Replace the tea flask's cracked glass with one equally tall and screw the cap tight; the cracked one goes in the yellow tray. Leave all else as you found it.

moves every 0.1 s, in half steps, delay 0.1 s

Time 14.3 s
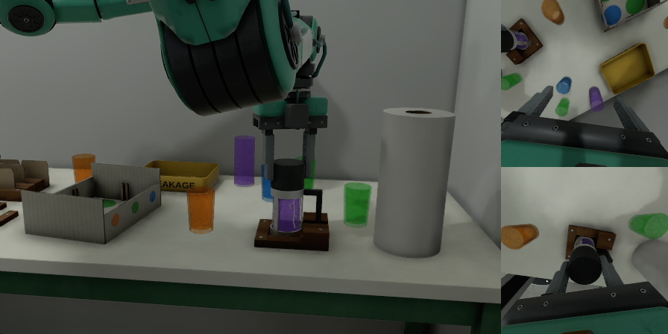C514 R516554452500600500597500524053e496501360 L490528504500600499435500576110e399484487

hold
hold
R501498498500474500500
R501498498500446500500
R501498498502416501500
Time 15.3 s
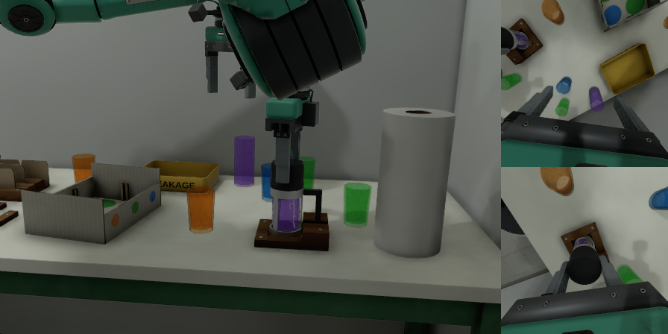C514 R516554452500600500521500598053e509496358 L490528504500600500435500576110e399484487

R501500496499382502500
R499500496500382500500
R499500496500380500500e542466507
R501500496499382502500
R501500498499382502500
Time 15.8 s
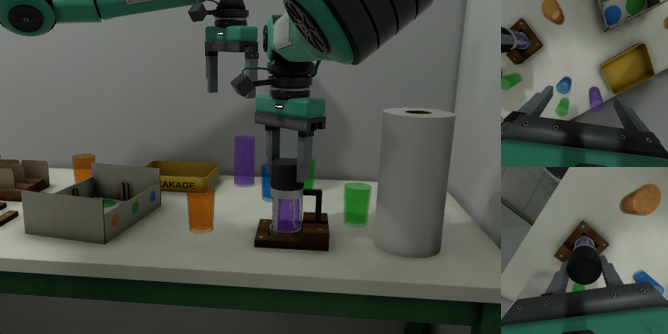C514 R516554452500600501415500553053e523487359 L490528504500600500435500576110e399484487

R499500498500382500500
R499500498500382500500e531466515
R501500496500382500500
R501500496500382500500
R501500498498382499500
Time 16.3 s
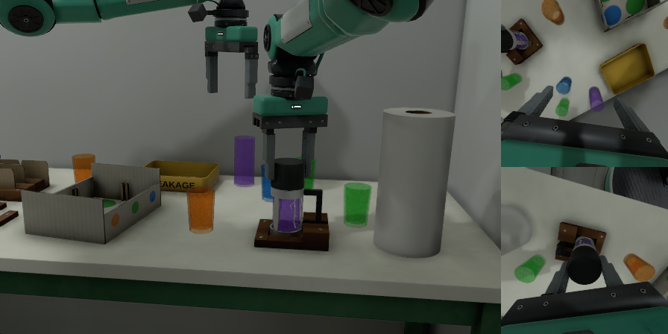C514 R516554452500600501414500449053e531478361 L490528504500600500435500576110e399484487

R501500498498382499500
R501500498500380500500
R501500496501382498500e518468517
R501500498501384498500
R501500498500382500500
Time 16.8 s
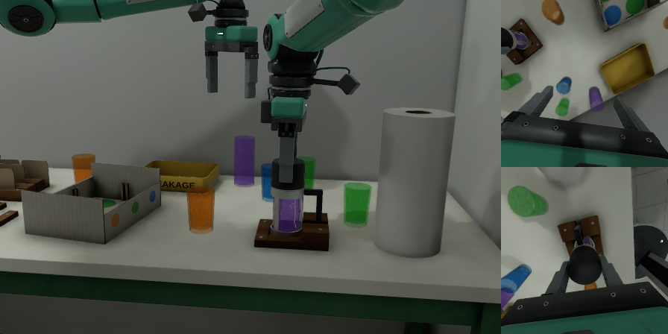C514 R516554452500600500506500400053e536470364 L490528504500600500435500576110e399484487

R501500498500380500500
R501500498501382498500
R501500498501386498500e507474519
R500500500500408500500
R500500500500436500500
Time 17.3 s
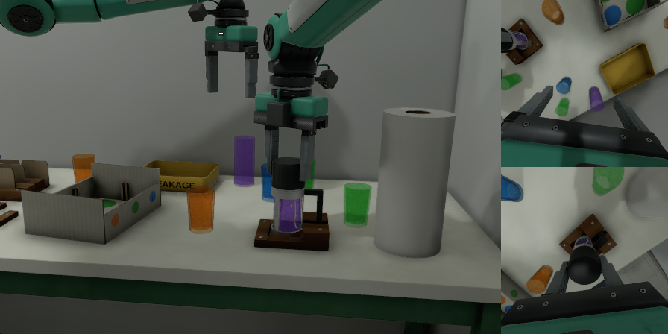C514 R516554452500600500588500453053e539464368 L490528504500600500435500576110e399484487

R498500499501466498500
R498500499501488498500
hold
hold
R501500498
R501498496500500500514
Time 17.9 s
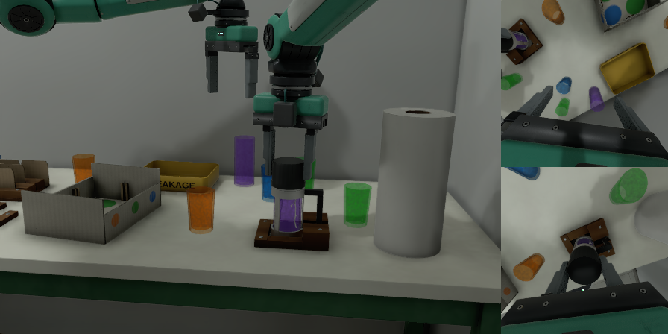C514 R516553452500600500595500467053e539463368 L490528504500600500435500576110e399484487

hold
hold
hold
R498498499501506498500
R498498499501526498500
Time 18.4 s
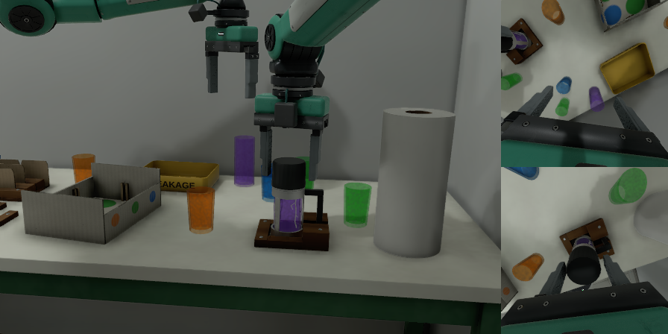C514 R516554451500600500594500467067e539463368 L490528504499600500435500576110e399484487

R499498498500550500500
R499496498500582500500
R499498498500606500500e490520493
R499498498500616500500
R501498496501618498500
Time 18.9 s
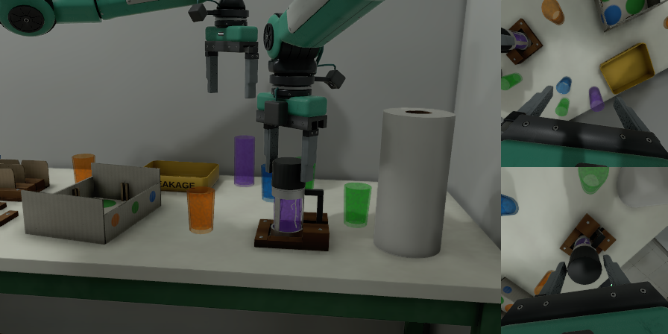C514 R516553452500600500552500415067e537468366 L490528504499600500435500576110e399484487

R499500498501618498500
R499500498500616500500
R499498498500618500500e483524493
R499498498501618498500
R499498498501618498500
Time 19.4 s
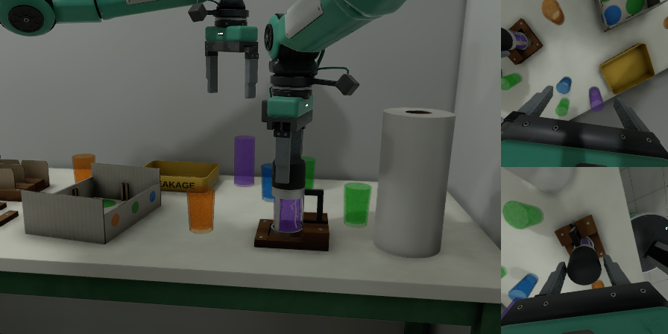C514 R516553452500600500448500415067e533475362 L490528504499600500435500576110e399484487

R499498498500618500500
R499498498500618500500
R499500498500618500500e476526497
R499500498500616500500
R501498498501618498500
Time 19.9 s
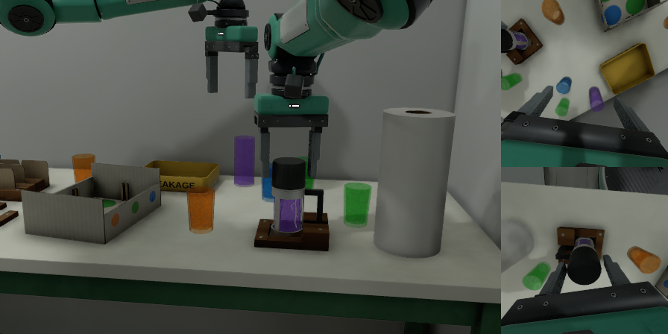C514 R516553452500600500400500508067e527483359 L490528504499600500435500576110e399484487

R499498498501618498500
R499498498500618500500
R498498499500618500500e465526501
R499500498501618498500
R499498498501618498500
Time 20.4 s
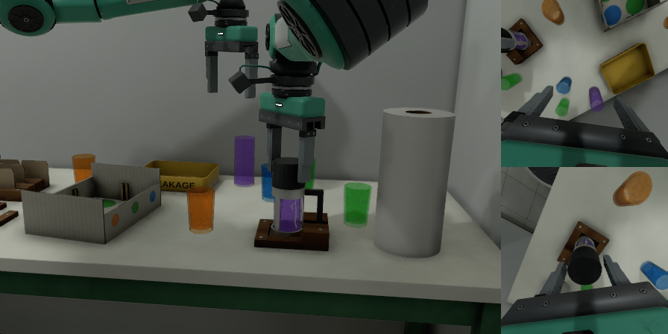C514 R516553452500600500462500592067e517492358 L490528504500600500435500576110e399484487

R499498498500618500500
R499498498500618500500e457522507
R499500498501616498500
R498498499501618498500
R499498498501614498500
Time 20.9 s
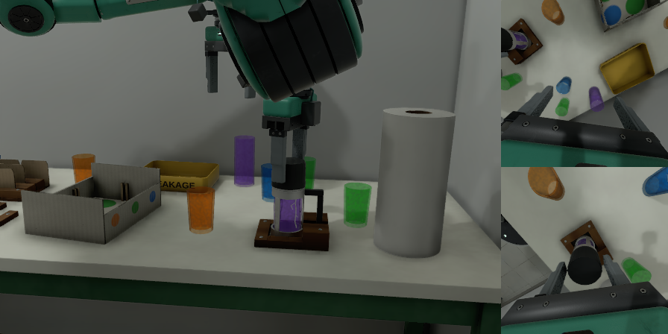C514 R516553452500600500565500576067e503499359 L490528504499600500435500576110e399484487

R499498498500590500500e463512513
R499498498500562500492
R501498498501534498500
hold
hold
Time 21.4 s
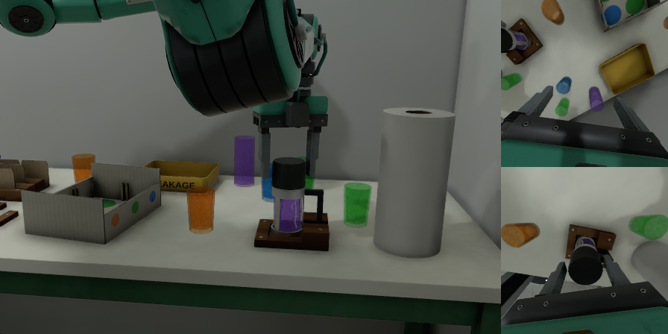C514 R516553452500600500597500524067e496501360 L490528504500600499435500576110e400484487

hold
R501498496500500500492
hold
R501500498500500500492
hold
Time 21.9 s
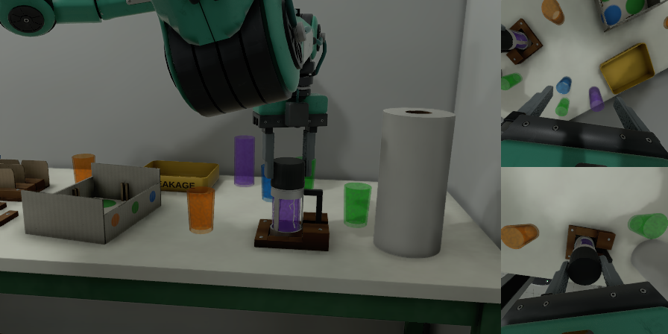C514 R516553452500600500597500524053e497501360 L490528505500600499435500576110e399484487

R499500496500500500492
R499500496500496500500
R501500496500476500500
R501500496500448500500
R501500496500418500500e545482496
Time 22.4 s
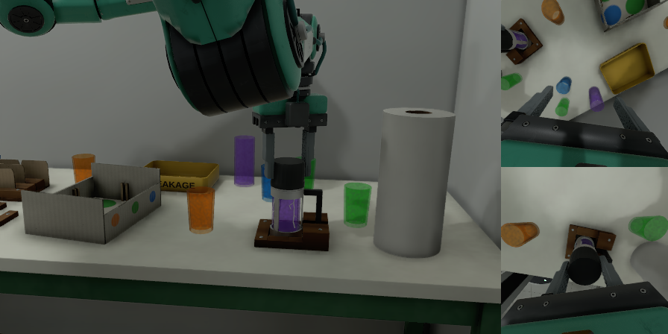C514 R516553452500600500593500536052e499501359 L490528505500600499435500576110e400484487

R501500496500394500500
R501500496499384502500
R501500498499382502500
R501500498500382500500e553470502
R501500496500380500500
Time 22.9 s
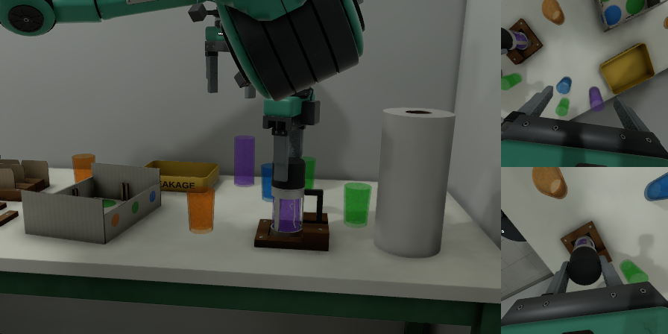C514 R516553452500600500521500598052e513494358 L490528504500600500435500576110e400484487

R501500496500380500500
R501500498500382500500
R501500498500382500500
R501500498500380500500e539464511
R501500498500382500500
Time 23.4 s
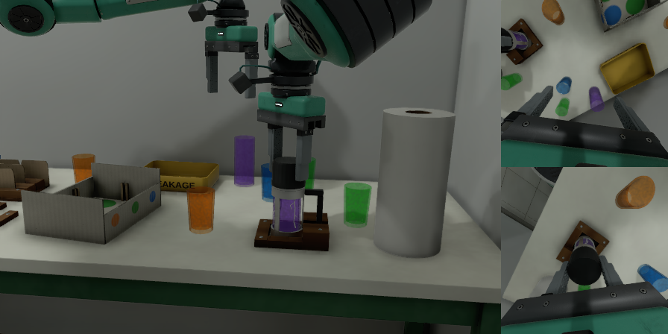C514 R516553452500600501422500563052e524486359 L490528504500600500435500576110e400484487

R501500498500382500500
R501500498500382500500
R499500498500382500500
R499500498500382500500e526464518
R499500498498382499500
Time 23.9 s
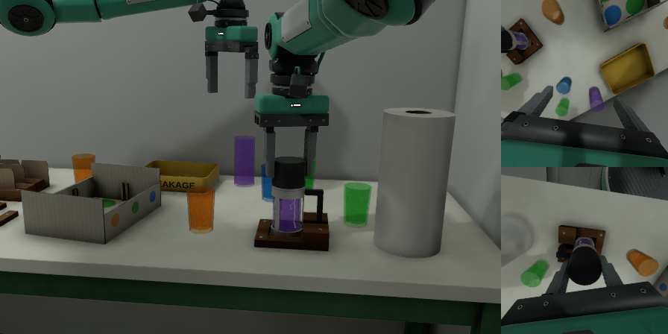C514 R516553452500600501409500459052e531478361 L490528504500600500435500576110e399484487

R499500498498382499500
R499500498500382500500
R499500498500382500500
R499498498500382500500
R499498498500382500500e514470518
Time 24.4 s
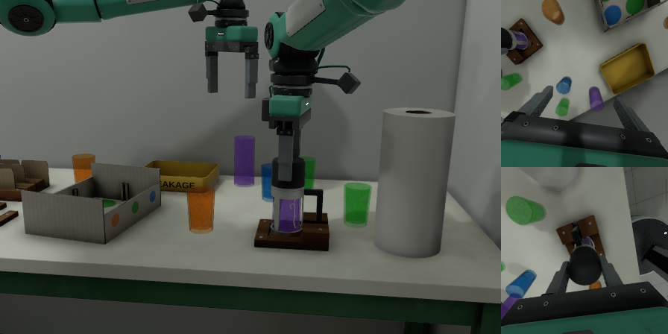C514 R516553452500600500495500400052e536470364 L490528504500600500435500576110e399484487

R499498498500382500500
R499498496500382500500
R499496496500386500500
R501494496500408500500
R501492496500434500500
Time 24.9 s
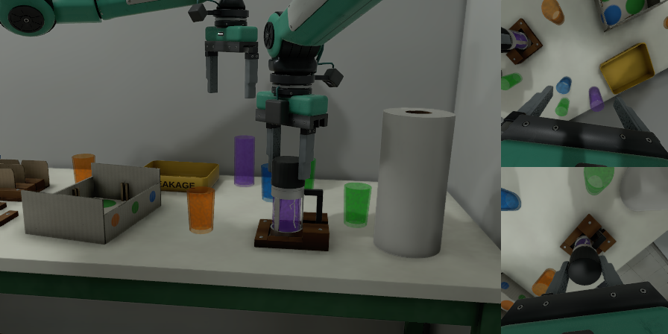C514 R516553452500600501585500447052e539464367 L490528505500600499435500576110e399484487

R501492496498466499500
hold
R499494498498498499500
hold
hold
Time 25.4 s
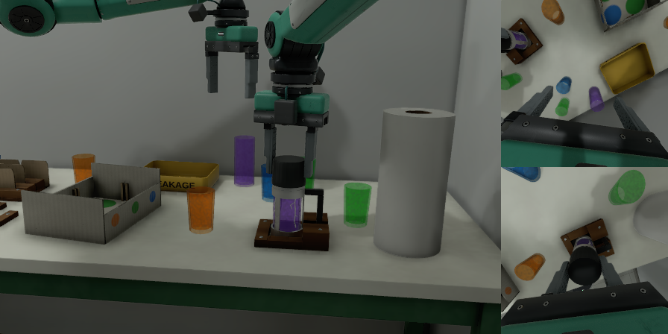C514 R516553452500600501595500468052e540463367 L490528505499600499435500576110e399484487

R499498496
R499500496500502500515
R499500496
hold
hold
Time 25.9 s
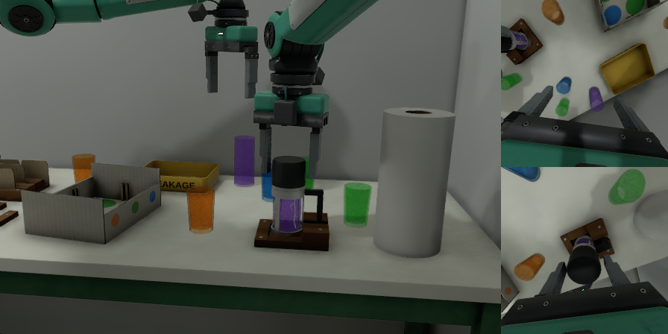C514 R516553451500600501594500467067e540463367 L490528504500600500435500576110e399484487

R501500498498504499500
R499498498500524500500e498500508
R499498498500550500500
R499496498500582500500
R499498498500606500500
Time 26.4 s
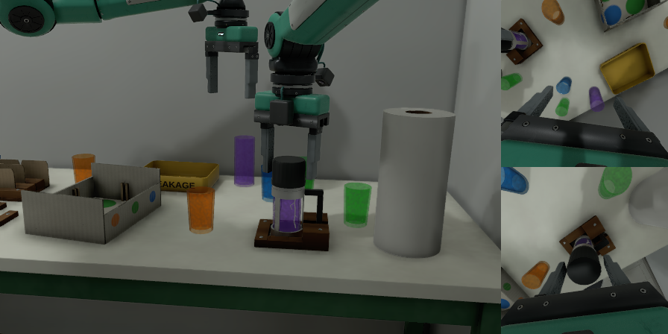C514 R516553452500600500576500435067e539464367 L490528504500600499435500576110e399484487

R499500498501616498500
R499500498501620498500
R499498498500620500500e485524494
R501498496500620500500
R501498498500620500500
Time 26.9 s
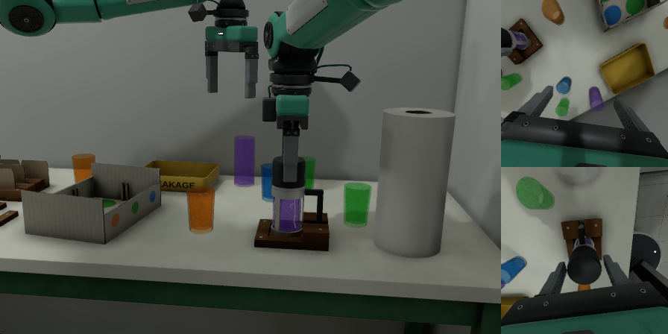C514 R516553452500600500477500403067e536472363 L490528504500600500435500576110e399484487

R497500497500620500500
R499498498500620500500
R499498498500620500500e478526496
R499498498498620499500
R498498499499620498500
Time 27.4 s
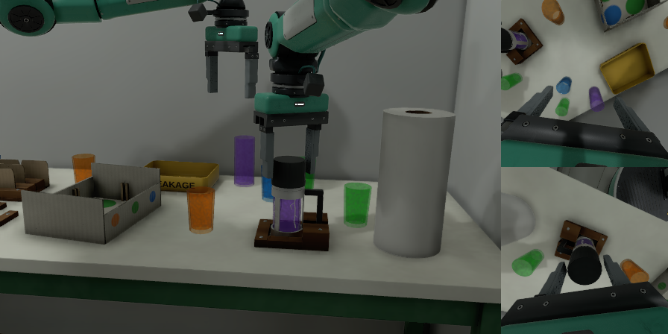C514 R516553452500600500402500479067e530480360 L490528504500600500435500576110e399484487

R499500498501618498500
R499500498501618498500
R499498498500620500500e468528495
R499498498500620500500
R499498498501620498500
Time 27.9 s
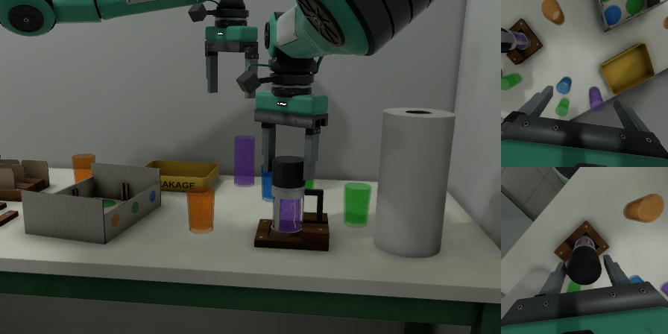C514 R516553452500600500438500578067e521488358 L490528504499600500435500576110e399484487

R499498498501620498500
R499498498501620498500e460526501
R499498498500616500500
R499498498500590500500
R499500498501564498492
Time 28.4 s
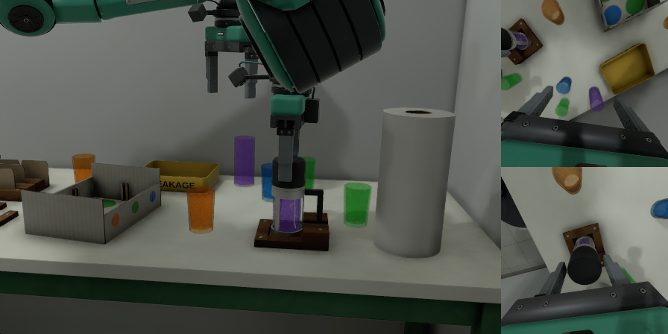C514 R516553452499600500535501594067e510496358 L490528504500600500435500576110e399484487

R501500498501534498500
R499498498500510500492
hold
R499498498500500500492
hold
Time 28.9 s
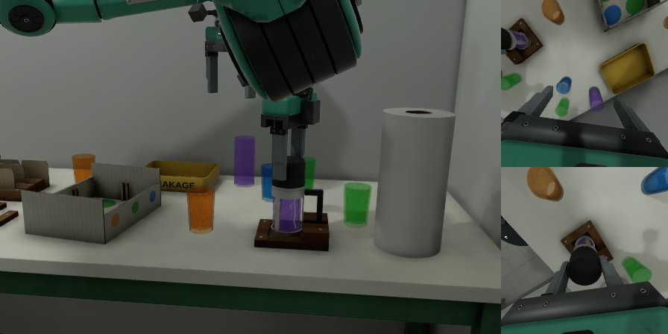C514 R516553452500600500549500587053e508497358 L490528505499600499435500576110e399484487

R499498498502496501492
R501498498502474501500
R501498498500448500500e529484502
R501498498500418500500
R501498498502394501500
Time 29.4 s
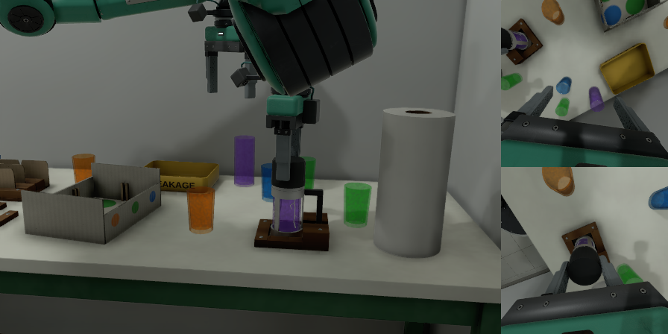C514 R516553452500600500515500599053e513494358 L490528504500600500435500576110e399484487

R501498496502382501500
R501498498500380500500e544466506
R501498498500380500500
R501498498500380500500
R499498498499380502500
